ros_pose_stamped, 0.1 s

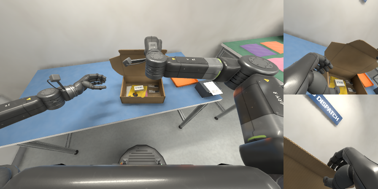R 566 -32 1125, 71 -1 -70, 70 0 71, 27, tips 15 26 125, 21 68 125, 4 67 126, -12 68 122, -28 70 109. L 444 210 1013, 22 -91 -36, -97 -23 0, 50, tips 15 -14 124, 21 -80 125, 4 -79 125, -13 -80 122, -28 -82 110. Base. Head 0 52. Camera 81 2 1391, 60 0 -80, 0 -100 0
right_pose: {position: {x: 0.5656, y: -0.0322, z: 1.1253}, orientation: {x: 0.653, y: 0.651, z: 0.271, w: 0.278}}
right_gripper: {position: 0.0266}
right_thumb: {thumb_x: 0.0152, thumb_y: 0.0256, thumb_z: 0.1247}
right_index: {index_x: 0.0206, index_y: 0.0677, index_z: 0.1254}
right_middle: {middle_x: 0.0042, middle_y: 0.0667, middle_z: 0.1256}
right_ring: {ring_x: -0.0125, ring_y: 0.0677, ring_z: 0.1219}
right_little: {little_x: -0.0279, little_y: 0.0696, little_z: 0.1091}
left_pose: {position: {x: 0.4439, y: 0.2104, z: 1.0128}, orientation: {x: 0.648, y: -0.510, z: 0.444, w: 0.350}}
left_gripper: {position: 0.0502}
left_thumb: {thumb_x: 0.0149, thumb_y: -0.0142, thumb_z: 0.1241}
left_index: {index_x: 0.0208, index_y: -0.0798, index_z: 0.1251}
left_middle: {middle_x: 0.0039, middle_y: -0.0792, middle_z: 0.1251}
left_ring: {ring_x: -0.0128, ring_y: -0.0798, ring_z: 0.1218}
left_little: {little_x: -0.0277, little_y: -0.0817, little_z: 0.1096}
base: {forward: 0.0000, left: 0.0000, turn_left: 0.000}
head: {pan: -0.001, tilt: 0.901}

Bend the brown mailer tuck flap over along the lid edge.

right_pose: {position: {x: 0.5655, y: -0.0322, z: 1.1249}, orientation: {x: 0.653, y: 0.651, z: 0.271, w: 0.278}}
right_gripper: {position: 0.0174}
right_thumb: {thumb_x: 0.0151, thumb_y: 0.0306, thumb_z: 0.1247}
right_index: {index_x: 0.0206, index_y: 0.0627, index_z: 0.1254}
right_middle: {middle_x: 0.0042, middle_y: 0.0607, middle_z: 0.1256}
right_ring: {ring_x: -0.0125, ring_y: 0.0617, ring_z: 0.1219}
right_little: {little_x: -0.0279, little_y: 0.0646, little_z: 0.1091}
left_pose: {position: {x: 0.4437, y: 0.2103, z: 1.0129}, orientation: {x: 0.648, y: -0.510, z: 0.444, w: 0.350}}
left_gripper: {position: 0.0506}
left_thumb: {thumb_x: 0.0150, thumb_y: -0.0143, thumb_z: 0.1241}
left_index: {index_x: 0.0212, index_y: -0.0802, index_z: 0.1252}
left_middle: {middle_x: 0.0039, middle_y: -0.0791, middle_z: 0.1252}
left_ring: {ring_x: -0.0127, ring_y: -0.0794, ring_z: 0.1218}
left_little: {little_x: -0.0277, little_y: -0.0819, little_z: 0.1096}
base: {forward: -0.0001, left: 0.0002, turn_left: 0.000}
